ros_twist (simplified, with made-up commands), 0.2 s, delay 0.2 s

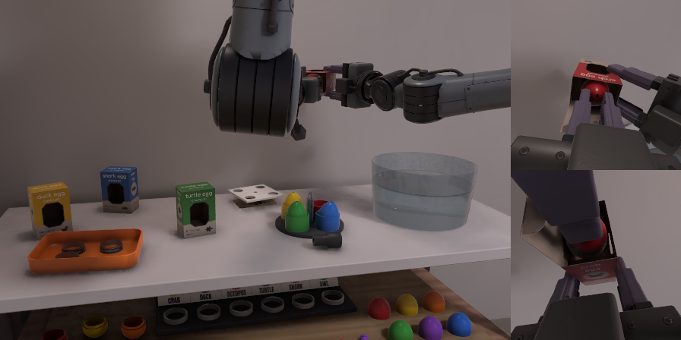R 542 -14 297, 96 27 3, -4 2 100, 48. L 500 53 295, 82 -57 5, -57 -82 0, 17. Base. Camera -522 402 371, 95 -21 -25, -21 -98 0

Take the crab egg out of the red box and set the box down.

right_twist: {linear: {x: 0.002, y: -0.002, z: 0.001}, angular: {x: 0.01, y: 0.02, z: 0.00}}
right_gripper: {position: 0.043}
left_twist: {linear: {x: 0.000, y: 0.000, z: 0.000}, angular: {x: 0.00, y: 0.00, z: 0.00}}
left_gripper: {position: 0.041}
cmd_vel: {linear: {x: 0.000, y: 0.000}, angular: {z: 0.00}}
